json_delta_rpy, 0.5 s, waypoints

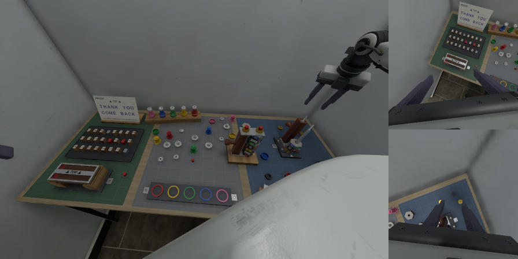R 346 -747 996, 12 -19 -97, -86 -51 0, 55. L 428 320 1138, 37 0 -93, 0 -100 0, 128. Base. Head -25 48. Camera 141 -33 1360, 61 -28 -74, -42 -91 0

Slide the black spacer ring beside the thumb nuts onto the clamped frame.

{"right": {"position": {"x": 20.3, "y": -38.0, "z": -146.1}, "rotation": {"roll": 1.1, "pitch": 0.9, "yaw": 0.1}}, "left": {"position": {"x": 0.0, "y": 0.0, "z": 0.1}}, "base": {"forward": -0.1, "left": 0.0, "turn_left": 0.0}, "head": {"pan": 0.1, "tilt": 0.0}}
